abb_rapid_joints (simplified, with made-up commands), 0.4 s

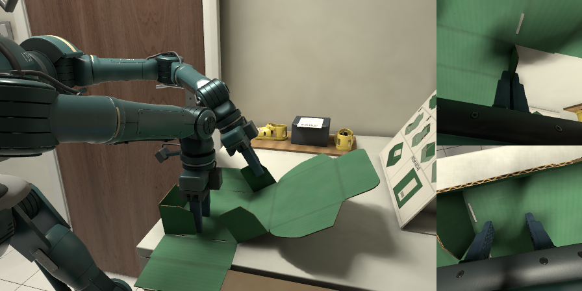R joints 91 3 -106 71 -84 75 -113, 491 36 14, 0 0 -100, -1 100 0, 50. L joints 86 41 -94 95 -120 67 -120, 592 190 66, 51 0 -86, 1 100 0, 2. Torso joints 346. Base. Camera 670 -523 382, -23 92 -33, 97 23 -3
T_ROB_R: MoveAbsJ [90.8,2.7,-106.0,70.8,-83.8,75.1,-113.2], v10, fine, tool0;
T_ROB_R: g_MoveTo 50.0;
T_ROB_L: MoveAbsJ [86.0,41.4,-94.0,94.9,-120.1,66.6,-120.0], v10, fine, tool0;
T_ROB_L: g_MoveTo 1.7;
Set_torso [346.1];
Set_base [0.0,0.0,0.0];

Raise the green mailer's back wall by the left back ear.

T_ROB_R: MoveAbsJ [89.6,2.6,-106.6,70.1,-84.3,73.9,-113.3], v20, fine, tool0;
T_ROB_R: g_MoveTo 49.9;
T_ROB_L: MoveAbsJ [84.2,46.8,-95.5,107.7,-129.8,67.5,-110.1], v150, fine, tool0;
T_ROB_L: g_MoveTo 4.6;
Set_torso [345.3];
